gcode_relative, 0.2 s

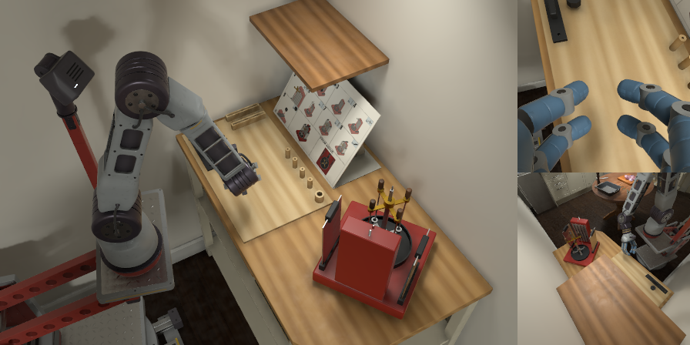R 634 146 164, 8 64 -76, 99 0 11, 25, tips 18 -21 147, 18 20 146, -18 20 146, -18 -20 147. Base. Camera 535 -900 1421, 9 64 -77, 98 -20 -5

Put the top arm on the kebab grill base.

G91 G1 X-13.8 Y43.3 Z-8.1 A-3.2 B0.9 C2.5 S24.8
